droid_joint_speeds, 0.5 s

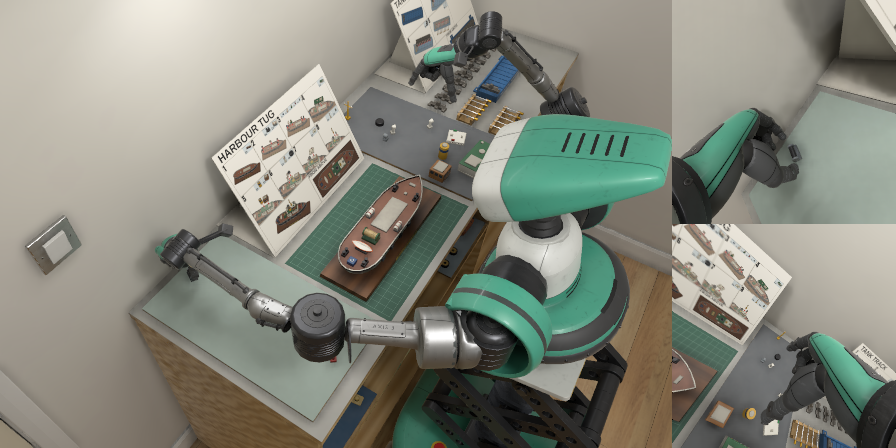R joints 62 71 -8 118 76 -102 30, 469 -346 256, 1 1 -100, 100 -1 1, 72, tips 15 -12 123, 15 106 124, 6 44 74, -9 40 66, -21 39 60. L joints 102 36 -93 41 108 -55 -25, 739 307 52, -2 -1 -100, -90 44 2, 27, tips 15 -18 124, 15 -76 126, 6 -43 74, -10 -40 66, -22 -39 59. Torso joints 172. Base. Camera 26 771 1155, 35 -53 -77, -84 -55 0

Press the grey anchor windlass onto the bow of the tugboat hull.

[0.00, 0.00, 0.00, 0.00, 0.00, 0.00, 0.00, 0.25, 0.000, 0.000, 0.000, 0.000, 0.000, 0.000, 0.000, 0.000, 0.000, 0.000, 0.000, 0.000, 0.000, 0.000, 0.000, -0.01, -0.02, 0.01, -0.04, 0.00, 0.01, -0.02, 0.73, 0.000, -0.005, 0.000, 0.000, 0.006, 0.000, 0.000, 0.000, 0.000, 0.000, 0.000, 0.000, 0.000, 0.000, 0.000, 0.000, 0.000, 0.000, 0.000]
